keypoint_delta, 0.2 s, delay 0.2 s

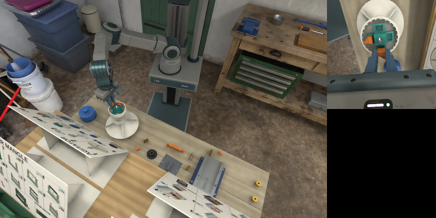R -257 737 577, 0 100 0, -48 -1 -87, 15. Camera 956, 1 81 59, 100 -2 0

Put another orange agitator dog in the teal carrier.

R501507500493499487508500513
